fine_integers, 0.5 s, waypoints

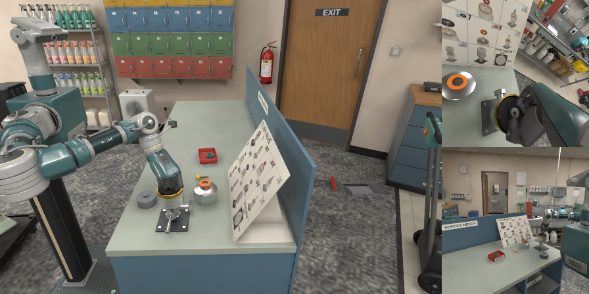R 524 -239 151, -13 15 -98, 75 -63 -20, 17, tips 16 24 107, 17 67 108, 6 45 64, -10 42 57, -22 41 52. Base. Camera 699 -909 648, 0 89 -46, 100 0 -1
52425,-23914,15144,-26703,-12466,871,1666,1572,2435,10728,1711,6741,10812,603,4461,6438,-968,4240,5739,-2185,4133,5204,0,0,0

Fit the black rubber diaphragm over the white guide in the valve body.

52588,-24131,14507,-27623,-12977,136,140,1526,2647,10590,1849,6216,10655,601,4463,6429,-981,4173,5720,-2142,4088,5244,-1,6,0
